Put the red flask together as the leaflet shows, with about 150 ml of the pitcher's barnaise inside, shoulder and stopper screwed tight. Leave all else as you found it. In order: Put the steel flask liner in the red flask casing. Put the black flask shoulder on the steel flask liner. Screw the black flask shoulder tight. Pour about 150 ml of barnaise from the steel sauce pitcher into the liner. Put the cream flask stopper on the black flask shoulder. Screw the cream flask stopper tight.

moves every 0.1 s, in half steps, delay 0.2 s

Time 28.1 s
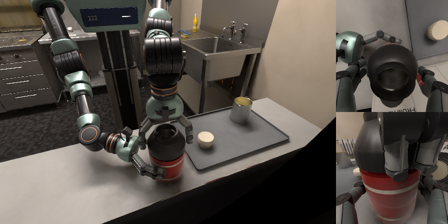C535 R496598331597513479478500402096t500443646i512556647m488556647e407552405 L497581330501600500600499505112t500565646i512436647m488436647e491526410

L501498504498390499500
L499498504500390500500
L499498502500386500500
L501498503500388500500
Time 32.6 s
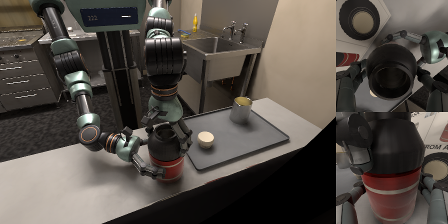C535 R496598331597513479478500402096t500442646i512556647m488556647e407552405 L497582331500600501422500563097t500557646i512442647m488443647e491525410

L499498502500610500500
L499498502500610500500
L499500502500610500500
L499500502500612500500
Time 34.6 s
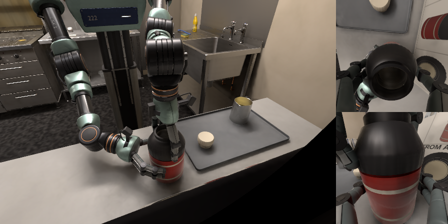C535 R496598331597513479478500402096t500442646i512556647m488556647e407552406 L497582330500600500537500407097t500557646i512442647m488443647e491525410

Lt500473499i500522501m500522501
Lt500491501i500507501m500507501
Lt500501500i500499500m500499500
Lt500502500i500498500m500498500
Lt500502500i500497500m500497500
L499498504500496500500t500503500i500496500m500496500
L499498504500472500500t500507500i500495500m500494500
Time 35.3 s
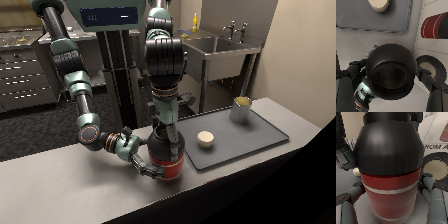C535 R496598331597513479479500402096t500442646i512556647m488556647e407552406 L497582330500600500536500407102t500560646i512440647m488441647e491525410

L499498504500444500500t500505500i500498500m500497500
L499498504500416500500t500502500i500499500
L498500506500398500500
L499500504500390500500
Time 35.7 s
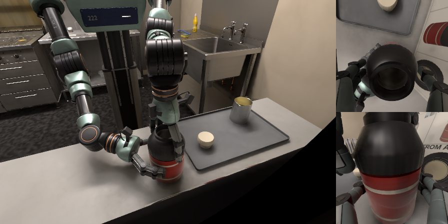C535 R496598331597513479478500402096t500442646i512556647m488556647e407552406 L497582331500600500554500416113t500566646i512436647m488435647e491526410

L501498504500388500500
L501496503498388499500
L501498504500388500500
L499498504500388500500
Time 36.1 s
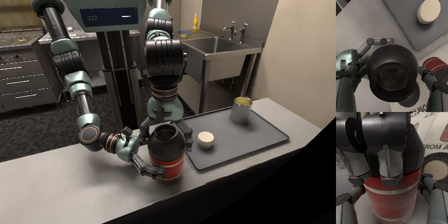C535 R496598331597513479478500402096t500442646i512556647m488556647e407552406 L497582331500600500597500476112t500565646i512436647m488436647e491526411

L499498502500388500500
L499498502500386500500
L499496502500388500500
L499498504500390500500
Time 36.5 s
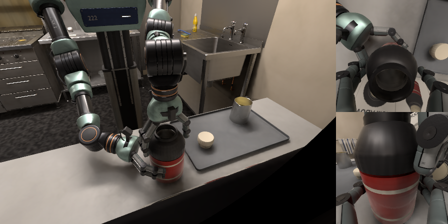C535 R496598331597513479478500402096t500442646i512556647m488556647e407552405 L497582331500600500585500553112t500565646i512436647m488436647e491526411

L499498504500388500500
L499498504500390500500
L501498503500388500500
L501498503500388500500
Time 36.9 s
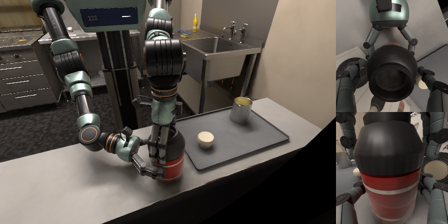C535 R496598331597513479478500402096t500442646i512556647m488556647e407552406 L497582331500600500521500598112t500565646i512436647m488436647e491526410

L501498503498390499500
L499498504498388499500
L499498504500388500500
L499498504500388500500
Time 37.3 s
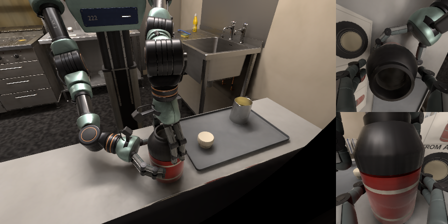C535 R496598331597513479478500402096t500442646i512556647m488556647e407552406 L498582331500600500445500583112t500565646i512436647m488436647e491525410

L499498502500388500500
L499498504500390500500
L499496502498388499500
L501498504498388499500
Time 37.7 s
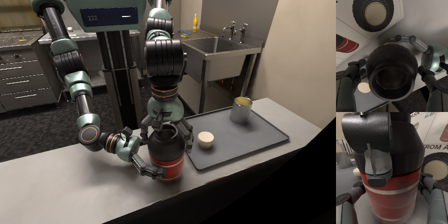C535 R496598331597513479478500402096t500442646i512556647m488556647e407552406 L497582331500600501402500518112t500565646i512436647m488436647e491526410

L499498504500386500500
L499498504500388500500
L499498502500390500500
L499498504500402500500
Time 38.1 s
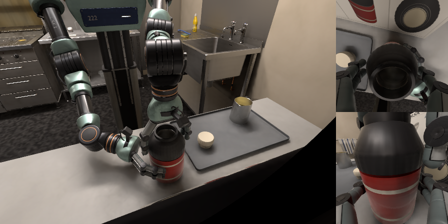C535 R496598331597513479478500402096t500442646i512556647m488556647e407552406 L497582331500600500419500442112t500565646i512436647m488436647e491526411

L501496503500424500500
L501498504500456500500
hold
hold
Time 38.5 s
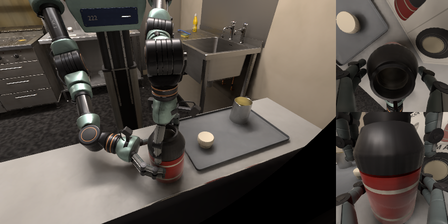C535 R496598331597513479478500402096t500442646i512556647m488556647e407552406 L497582331500600500469500405112t500565646i512436647m488436647e491526411

L499498502498500499500
hold
L499498504500500500500
Lt500495500i500504500m500503500
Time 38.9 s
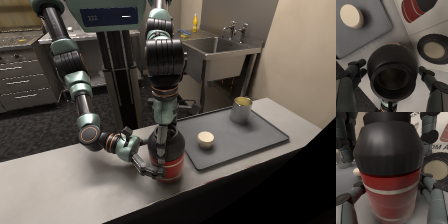C535 R496598331597513479478500402096t500442646i512556647m488556647e407552406 L498582331500600500481500402112t500565646i512436647m488436647e491526411

Lt500488500i500511500m500511500
L499498502i500511500m500511500
Lt500499501i500500501m500500501
Lt500486502i500508502m500507502
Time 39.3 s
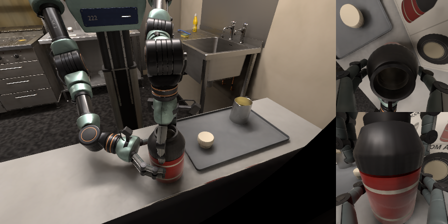C535 R496598331597513479479500402096t500442646i512556647m488556647e407552405 L497582331500600500481500402101t500560645i512442647m488442647e491526411

Lt500471501i500520502m500519502
L499498504500506500500t500465499i500526501m500525501
L501500504500530500500
L501500504500558500500t500464497i500528499m500528499
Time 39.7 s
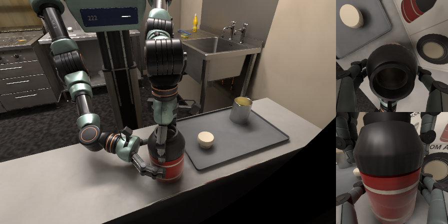C535 R496598331597513479479500402096t500442646i512556647m488556647e407552406 L497582331500600500481500402099t500558646i512442648m488443648e491526411

L501500504500586500500
L499500504500600500500
L499500504500610500500
L499500504500610500500
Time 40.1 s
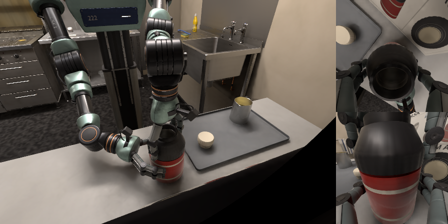C535 R496598331597513479478500402096t500442646i512556647m488556647e407552406 L497582331500600500439500421098t500558646i512443647m488443648e491526411

L499500504500612500500
L499498502500610500500
L499498502500612500500
L499498502500612500500
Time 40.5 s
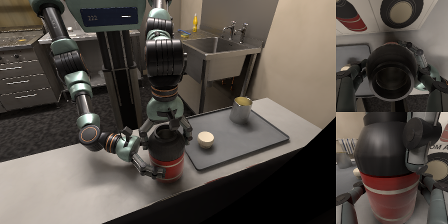C535 R496598331597513479478500402096t500442646i512556647m488556647e407552406 L497582331500600500401500487098t500557646i512442647m488442647e491526410

L499500502500610500500
L499500502498612499500
L499498502498610499500
L499498502500612500500
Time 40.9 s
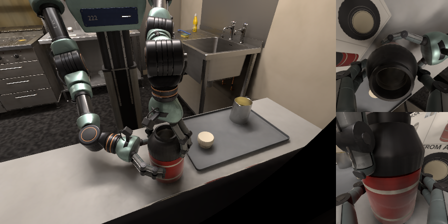C535 R496598331597513479478500402096t500442646i512556647m488556647e407552405 L497582331500600501416499554098t500557646i512442647m488443647e491525410

L497500501500612500500
L497500503500612500500
L497498503500612500500
L497498503500612500500
